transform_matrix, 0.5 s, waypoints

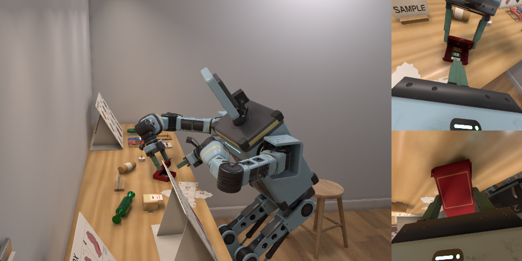R 501 -108 66, -36 43 -83, -75 -66 -1, 72. L 443 -38 83, 52 -60 -61, -75 -66 0, 0. Base. Camera 1066 1680 789, -36 -89 -28, -93 37 3
right matrix: 0.551 -0.753 -0.359 0.501 -0.620 -0.658 0.428 -0.108 -0.558 -0.013 -0.829 0.066; gripper: 0.072
left matrix: 0.404 -0.752 0.521 0.443 -0.455 -0.659 -0.599 -0.038 0.794 0.005 -0.608 0.083; gripper: 0.000
base: 0.000 0.000 0.000

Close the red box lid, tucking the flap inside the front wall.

right matrix: 0.646 -0.750 -0.143 0.493 -0.728 -0.661 0.183 -0.099 -0.232 -0.015 -0.973 0.050; gripper: 0.069
left matrix: 0.405 -0.753 0.518 0.454 -0.456 -0.658 -0.599 -0.052 0.792 0.006 -0.610 0.107
